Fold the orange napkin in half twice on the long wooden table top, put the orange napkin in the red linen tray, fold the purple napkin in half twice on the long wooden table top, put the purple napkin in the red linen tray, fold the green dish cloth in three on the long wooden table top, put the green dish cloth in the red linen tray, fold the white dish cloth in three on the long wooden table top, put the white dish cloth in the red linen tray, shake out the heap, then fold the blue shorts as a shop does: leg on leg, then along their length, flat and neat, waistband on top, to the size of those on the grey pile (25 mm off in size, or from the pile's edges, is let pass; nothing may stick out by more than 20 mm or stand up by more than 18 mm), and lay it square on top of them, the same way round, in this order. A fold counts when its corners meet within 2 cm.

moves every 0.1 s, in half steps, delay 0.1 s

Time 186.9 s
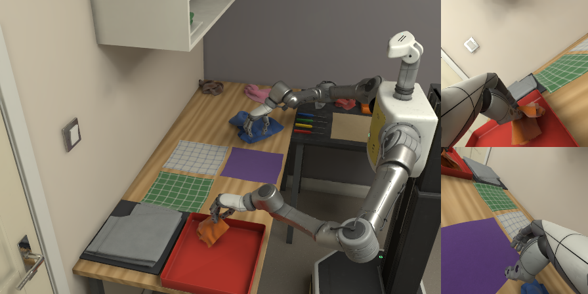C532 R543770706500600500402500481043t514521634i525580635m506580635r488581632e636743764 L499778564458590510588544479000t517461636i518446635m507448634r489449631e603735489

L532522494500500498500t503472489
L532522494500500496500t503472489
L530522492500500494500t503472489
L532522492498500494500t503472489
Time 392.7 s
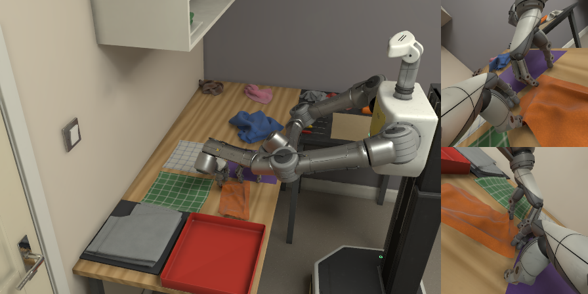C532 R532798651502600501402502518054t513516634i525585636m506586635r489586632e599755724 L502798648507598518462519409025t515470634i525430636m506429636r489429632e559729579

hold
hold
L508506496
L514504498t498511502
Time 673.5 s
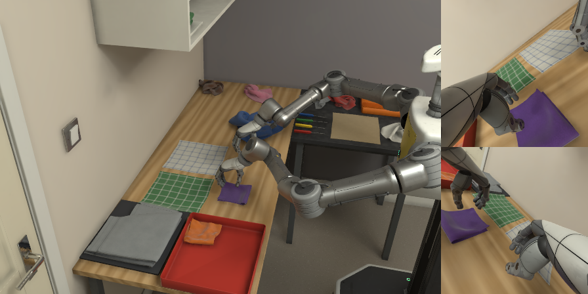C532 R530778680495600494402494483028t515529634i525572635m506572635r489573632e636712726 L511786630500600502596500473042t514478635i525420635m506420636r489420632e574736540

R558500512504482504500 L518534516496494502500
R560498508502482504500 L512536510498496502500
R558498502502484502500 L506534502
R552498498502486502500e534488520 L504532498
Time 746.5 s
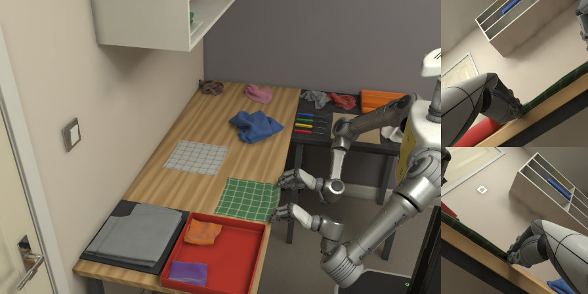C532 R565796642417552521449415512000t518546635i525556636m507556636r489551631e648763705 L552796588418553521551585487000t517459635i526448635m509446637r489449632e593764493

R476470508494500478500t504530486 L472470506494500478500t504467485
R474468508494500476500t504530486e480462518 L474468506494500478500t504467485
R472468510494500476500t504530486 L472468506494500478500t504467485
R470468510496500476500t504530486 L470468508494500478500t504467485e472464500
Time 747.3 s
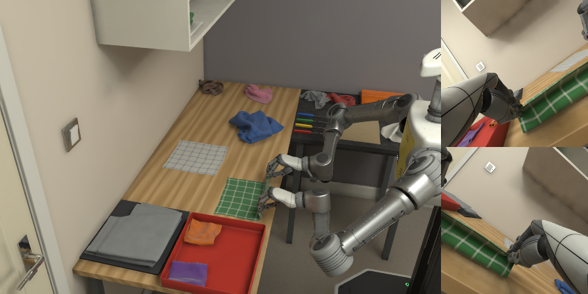C532 R553785645440579515424438519000t518547635i525556636m507556636r489551631e640747712 L539785592440579515576562481000t517458635i526448635m509446637r489449632e583751492

R470466510496500476500t504530486 L470466508494500476500t504468485e474458506
R470466510494500476500t504530486 L470466508494500476500t504468485e474458506
R470466510494502476500t504530486 L470466508494500476500t504468485e474456508
R470466508494500476500t504530486 L470468506494500478500t504468485e474454512
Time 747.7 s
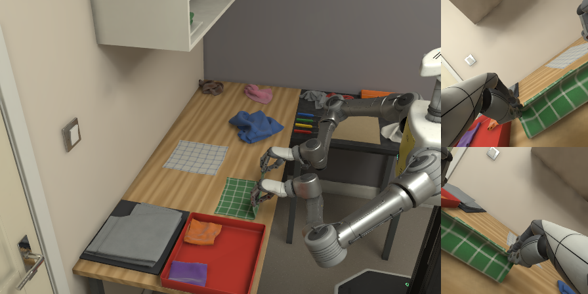C532 R546779647455588511414453522000t518547635i525556636m507556636r489551631e635738713 L533779594455588512586547478000t517458635i526448635m509446637r489449632e578742494

R470464508496500478500t504529486 L468466506494500478500t504468486e474450512
R470466510496500478500t504529486 L468466508494500476500t504468486
R470466510494500476500t504529486 L470466508494500476500t504468486
R470466512494500476500t503529486 L468464508494500478500t504468486
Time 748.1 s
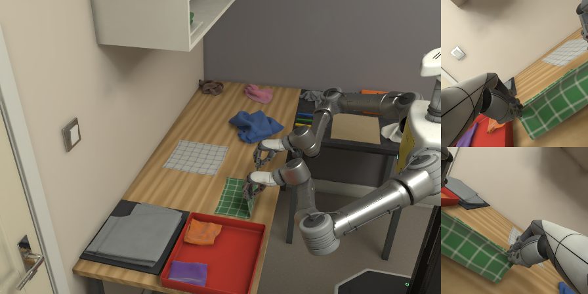C532 R540773649470595507408469523000t518547635i525556636m507556636r489551631e630727713 L527773596470595507592530477000t517458635i526448635m509446637r489449632e573732497

R468464512496500476500t503529486 L468464508494500478500t504468486
R468464510496500478500t503529486 L468466508494500476500t504468486
R468464510494500478500t503529486 L468464508494500476500t504468486
R468466510494500478500t503529486 L468466508496500478500t504469486
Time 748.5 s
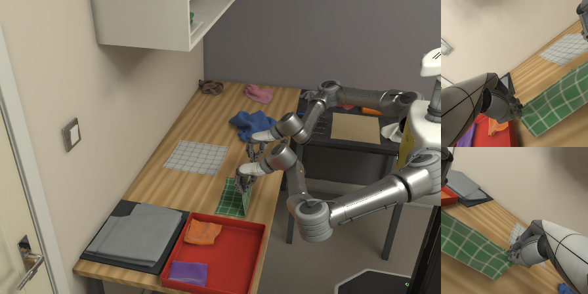C532 R534767651487599503404486524000t518547635i525556636m507556636r489551631e625718711 L520767598487599503596513476000t517457635i526448635m509446637r489449632e569723501

R472468510496500480500t503529486 L472468508496500482500t504469486e484458528
R478472508498502484500t503529486 L478474504496500486500t504469486
R484478506498502490500t503529486e482472486 L484480502496500490500t504469486
R492488502498500494500t503529486 L492488500498500494500t504469486
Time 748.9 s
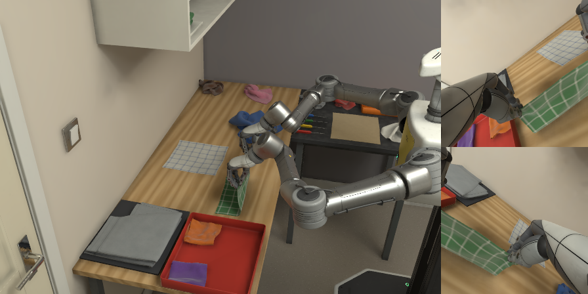C532 R529762652499600500403499525000t518547635i525556636m507556636r489551631e620710708 L516762599499600500597501475000t517457635i526448635m509446637r489449632e566716506

Rt503529486 L498494500t504469486
Rt503529486 Lt504469486
Rt503529486 Lt504469486
Rt503529486 Lt504469486
Rt503529486 Lt504469486
Rt503529486 Lt504469486
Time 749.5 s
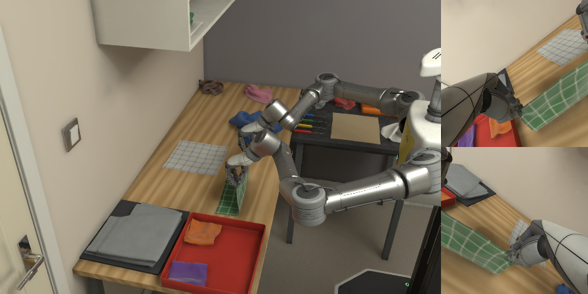C532 R529761652500600500403500524000t518547635i525556636m507556636r489551631e620709708 L515761599500600500597500475000t517457635i526448635m509446637r489449632e566715506

R502496502500500498500t503529486 L500496498500500498500t504469486
R500494502500500496500t503529486 L500494500498500494500t504469486
R496492502500500492500t503529486 L496492500498500490500t504469486
R494492502498500486500t503529486 L492492500496498488500t504469486
R492494502496500484500t503529486 L490494500496500486500t504469486
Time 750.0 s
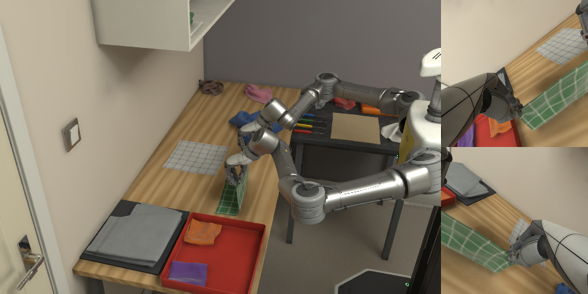C532 R528760653504600499403504524000t518548635i525556636m507556636r489551631e618708706 L515761599505600499597495475000t517457635i526448635m509446637r489449632e566713508

R490498504496500482500t503529486 L488496502496500482500t504469486
R486500504496500482500t503529486 L486500502496500482500t504469486
R484504504496500482500t503529486 L484506504496500482500t504469486
R484510506496500482500t503529486 L484510504496500482500t504469486
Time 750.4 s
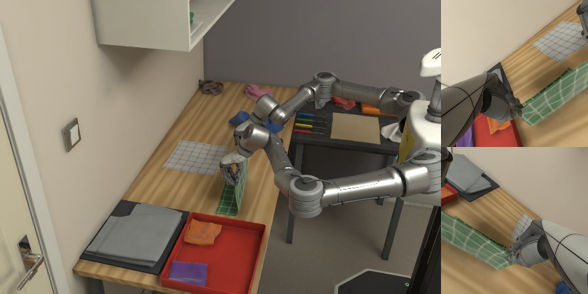C532 R526761653517598495405518524000t518548634i525556636m507556636r489551631e614706702 L512761600517598496595482476000t517457635i526448635m509446638r489449632e564711514

R484514506496500484500t503528486 L484514504496500484500t504469486
R486512504498500488500t503528486 L486514502496500488500t504469486
R492510502498500490500t503528486 L490510502498500492500t504469486
R496506502t503528487 L496504500498500496500t504469486
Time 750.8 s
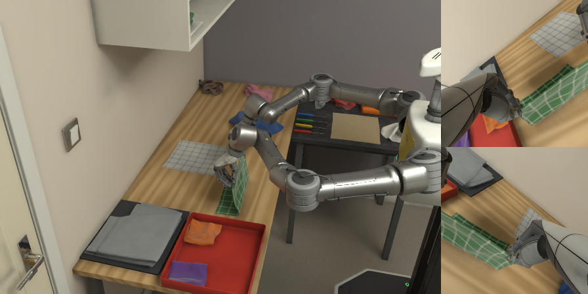C532 R522764654528596493407529523000t518548634i525556636m507556636r489551631e610706697 L509764601529596493593471476000t517457635i526448635m509446638r489449632e564711520

Rt503528487 Lt504469486
Rt503528487 L502498498500500500500t504469486
Rt503528487 Lt504469486
Rt503528487 Lt504469486
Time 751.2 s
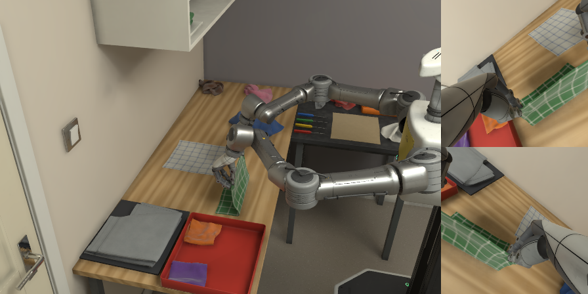C532 R522764654530595492408531523000t518548634i525556636m507556636r489551631e610707696 L509764601530595493592469477000t517457635i526448635m509446638r489449632e564711521

Rt503528487 Lt504469486
Rt503528487 Lt504469486
Rt503528487 Lt504469486
Rt503528487 Lt504469486
R500494502t503528487 L500494498t504469486
R496488502t503528487 L498488498500500502500t504469486
R492482502t503528487 L496480498t504469486
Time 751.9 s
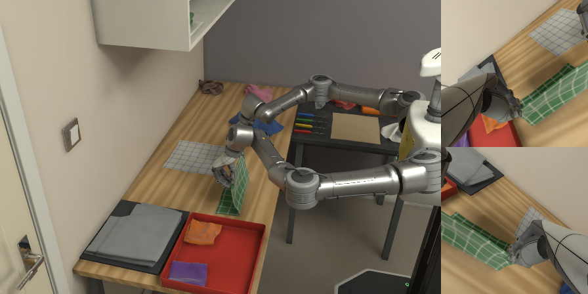C532 R521764655530595492408531523000t518548634i525556636m507556636r489551631e610706696 L508764601530595493592470477000t517457635i526448635m509446638r489449632e564711521

R488480502502500502500t503528487 L496478498500500504500t504469486
R484482502502500504500t503528487 L494480498t504469486
R482484502t503528487 L490486498502500504500t504469486
R484490504502500504500t503528487 L488496500t504469486
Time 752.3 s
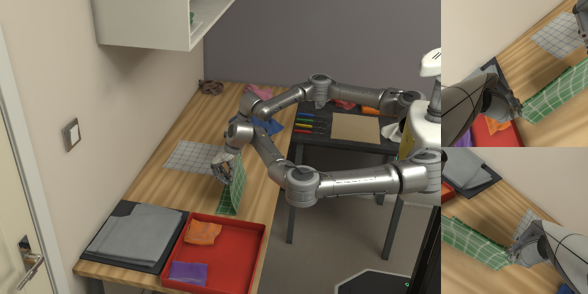C532 R518760655528596493407529524000t518548634i525556636m507556636r489551631e608705693 L506760601527596493593472476000t517457635i526448635m509446638r489449632e563709521

R484496504t503528487 L488506500t504469486
R486506506t503528487 L490514502t504469486
R486516504t503529487 L490518502t504469486
R488522504t503529487 L490520500t504469486
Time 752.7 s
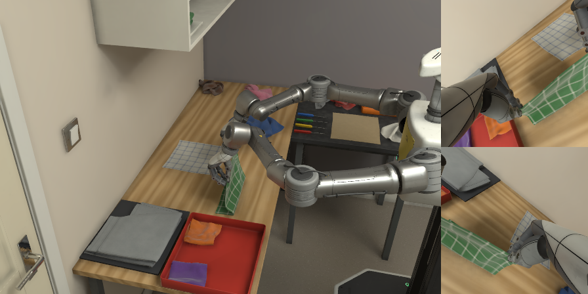C532 R514762656527596493407528524000t518548634i525556636m507556636r489551631e606706691 L503763602527596494593472476000t517457635i526448635m509446638r489449632e563711524

R488522504t503528487 L490520500t504469486
R490522504t503528486 L490520500t504469486
R490522504t503528486 L492520500t504469486e500506518
R492520502t503528486 L494520500t504469486
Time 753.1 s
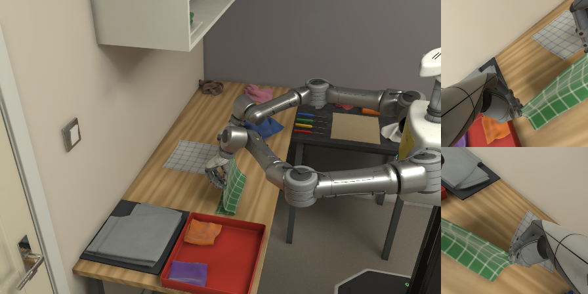C532 R511767657527596493407528524000t518548634i525557636m507556636r489551631e605708688 L501767602527596494593472476000t517457635i526448635m509446638r489449632e563712526

R494518502t503528486 L494516500t504469486
R496516502t503528486 L496514500t504469486
R498512502t503528487 L498510500t504469486
R500506502t503528487 L500506498t504469486
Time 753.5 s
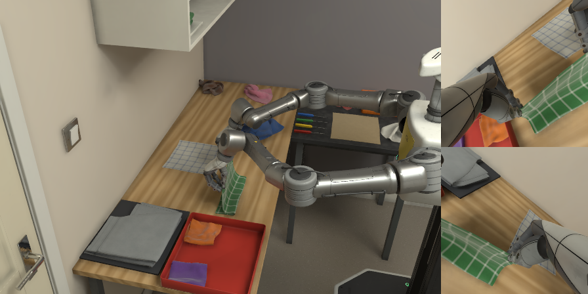C532 R509771657527596493407528524000t518548634i525556636m507556636r489551631e604710686 L500771603527596494593472476000t517457635i526448635m509446638r489449632e564714527

Rt503528487 Lt504469486
Rt503528487 Lt504469486
Rt503528487 Lt504469486
Rt503528487 Lt504469486
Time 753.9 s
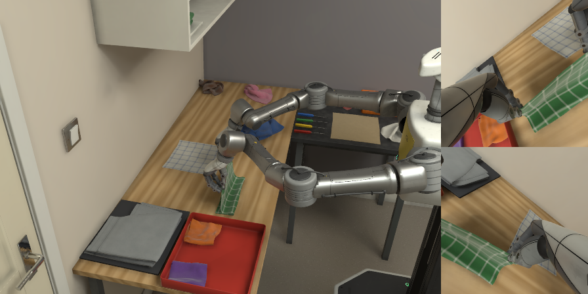C532 R509771657527596493407528524000t518548634i525556636m507556636r489551631e604711686 L499771603527596494593472476000t517457635i526448635m509446638r489449632e564714527

Rt503528487 Lt504469486
Rt503528487 Lt504469486
Rt503528487 Lt504469486
R502500500500500502500t503528487 L500500498500500502500t504469486
R500504500500500506500t503528487 L496502498500500506500t504469486
R498508502502500510500t503528487 L494506500502500508500t504469486
R496510504504500512500t503528487e500508502 L492508500502500510500t504469486
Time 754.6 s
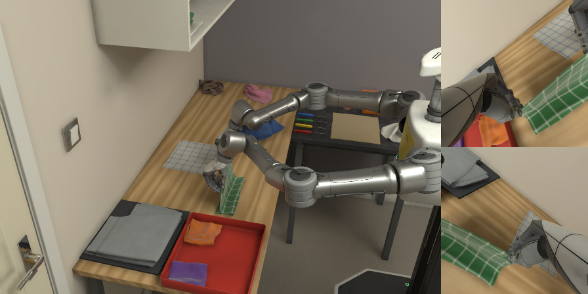C532 R508772657523597494406524524000t518548634i525556636m507556636r489551631e605712687 L498772603524597494594475476000t517457635i526448635m509446638r489449632e564715527

R494512504504500514500t503529487e502506504 L492512500502500512500t504469486
R496512502504500516500t503529487e506514508 L492514498504500514500t504469486
R498514500504500516500t503529486 L494514498504498516500t504469486
R498514500504500516500t503528486 L496514498504498518500t504469486
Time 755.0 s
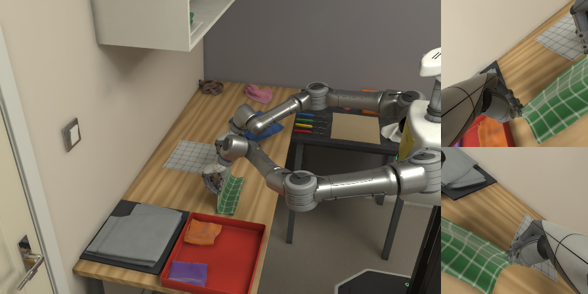C532 R506775658513599497404514524000t518548635i525557636m507556636r489551631e607714690 L496775604514599496596485476000t517457635i526448635m509446638r489449632e564718525

R500514502504500518500t503528486 L500516498504500518500t504469486
R504512502504500518500t503529486 L502514498504500518500t504469486
R508510500504500518500t503529487 L506510498504500518500t504469486
R512506498504500518500t503529486 L510510496506500518500t504469486
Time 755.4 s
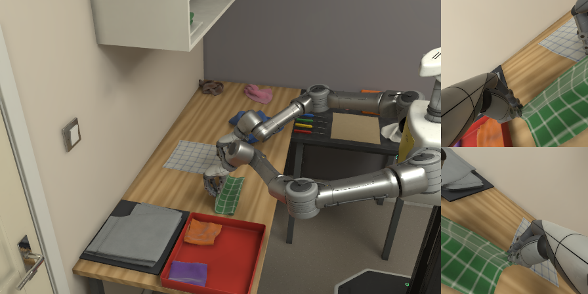C532 R506778658501600500403501525000t518547635i525556636m507555636r489551631e610718694 L495778604502600499597498476000t517457635i526448635m509446637r489449632e565722520

R518506496504500518500t503529486 L516508494506500518500t504469486
R522506496504498518500t503529486 L520506492504500518500t504469486
R524508496504498516500t503529486 L522506492504500518500t504469486e508518476
R524508496504500516500t503529486 L524508492504500516500t504469486
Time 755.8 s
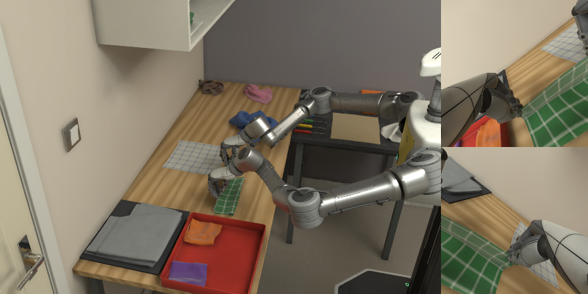C532 R509779657488599503404488524000t518547635i525556636m507555636r489551631e615723699 L498779603489599503596512476000t517457635i526448635m509446637r489449632e567727514

R522508496504500516500t503529486 L522510492504500516500t504469486
R520510496502500516500t503529486e516524512 L520512492504500516500t504469486
R520512496502500516500t503529486 L520512494504500516500t504469486
R520514496504500514500t503529486 L520514494504500514500t504469486
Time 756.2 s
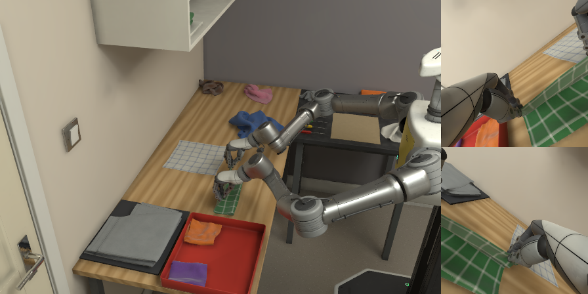C532 R513782656477597506406476524000t518547635i525556636m507555636r489551631e619728702 L502782602477597505594523476000t517457635i526448635m509446637r489449632e569732510

R518514498504500514500t503529486 L518514494504500514500t504469486
R518514496502500512500t503529486 L518514494504500514500t504469486
R514512496502500510500t503529486 L516514494502500510500t504469486
R512508498502500508500t503529486 L512510496502500508500t504469485
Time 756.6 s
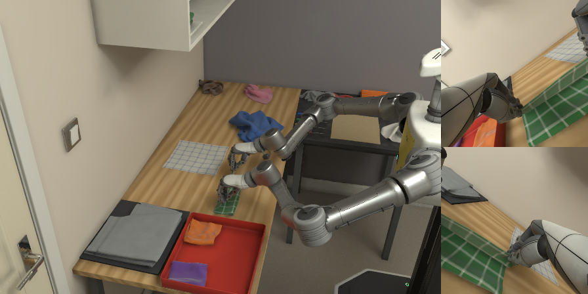C532 R515785656469595508408468523000t518547635i525556636m507555636r489551631e622733704 L505784602469595508592532477000t517457635i526448635m509446637r489449632e572738507

Rt504529486 Lt504469485
R504500500500500502500t504529486 Lt504469485
R502498500t504529486 Lt504469486
Rt504529486 Lt504469486
